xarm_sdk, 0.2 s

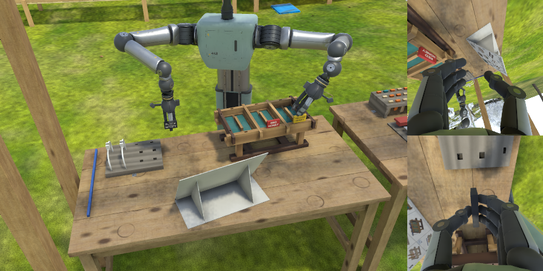R 419 -241 223, 0 -2 -100, -90 -44 1, 6, tips 0 -12 144, 23 12 146, 0 11 147, -23 10 147. L 452 413 383, 29 -50 -81, 95 8 29, 34, tips 0 27 145, 23 -25 147, 0 -25 147, -23 -25 147. Base. Camera 1858 384 1251, -77 -24 -59, -26 97 -6
right.set_servo_cartesian([419.2, -241.0, 222.9, 179.6, -1.0, -63.6])
right.set_gripper_position(38)
right.move_thumb(0.0, -12.4, 144.4)
right.move_index(23.0, 11.7, 146.2)
right.move_middle(0.0, 10.9, 146.8)
right.move_ring(-23.0, 10.4, 146.6)
left.set_servo_cartesian([451.7, 413.2, 382.7, 160.4, 30.2, 84.5])
left.set_gripper_position(228)
left.move_thumb(0.0, 26.6, 144.8)
left.move_index(23.0, -25.1, 146.7)
left.move_middle(0.0, -25.0, 146.8)
left.move_ring(-23.0, -25.0, 147.0)
base.move(0.0, 0.0, 0.0)

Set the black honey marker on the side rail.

right.set_servo_cartesian([415.0, -178.2, 234.0, 179.4, -0.6, -63.1])
right.set_gripper_position(0)
right.move_thumb(0.0, 16.8, 127.1)
right.move_index(23.0, -3.4, 139.6)
right.move_middle(0.0, -6.9, 138.9)
right.move_ring(-23.0, -6.3, 138.9)
left.set_servo_cartesian([451.6, 413.5, 382.6, 160.4, 30.1, 84.5])
left.set_gripper_position(231)
left.move_thumb(0.0, 26.5, 144.7)
left.move_index(23.0, -24.5, 146.7)
left.move_middle(0.0, -24.4, 146.7)
left.move_ring(-23.0, -24.4, 146.9)
base.move(0.1, -0.1, 0.0)
